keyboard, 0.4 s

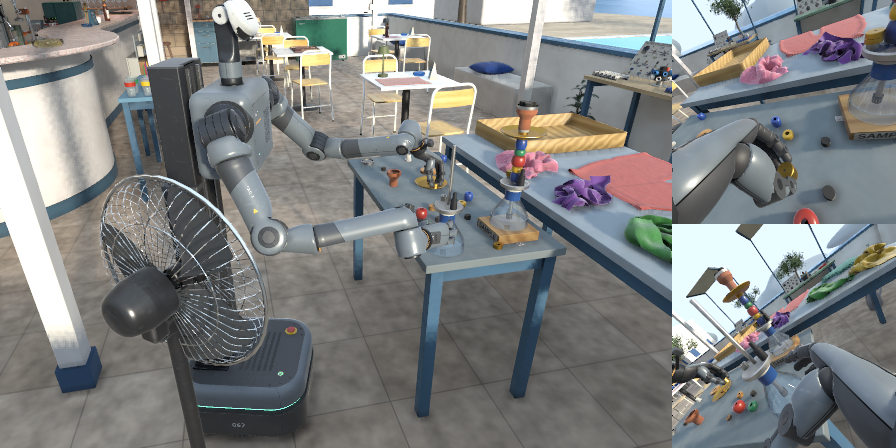R 265 641 1245, -10 31 95, 99 8 8, 96, tips 17 -20 118, 30 113 119, 6 114 121, -19 114 117. L 357 659 1627, 9 96 -27, -75 -11 -65, 18, tips 16 -30 123, 25 -65 125, 6 -65 125, -13 -41 57. Base. Camera 1492, -1 45 89, 100 1 0

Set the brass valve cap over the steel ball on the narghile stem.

R> d66 w44 i10 e5 j2 L> a14 r46 s85 i1 x15 ring 0 -1 -1
